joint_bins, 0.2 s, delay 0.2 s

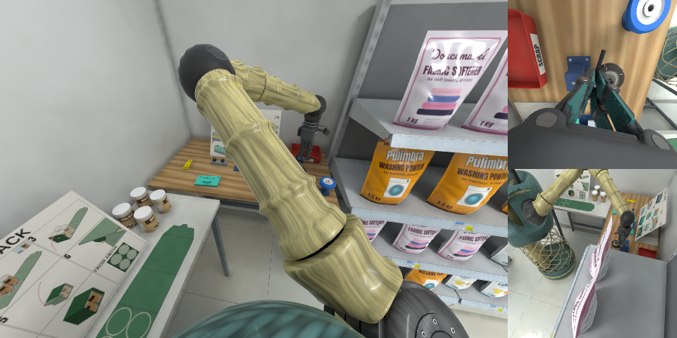R joints 120 -10 -69 105 64 -69 64, 603 -616 147, 0 0 -100, -53 85 0, 6. Torso joints 621. Base. Head -30 38. Camera 125 -45 602, 68 -40 -62, -51 -86 0

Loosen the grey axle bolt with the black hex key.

128 127 127 131 128 128 135 12 128 128 128 128 128 128
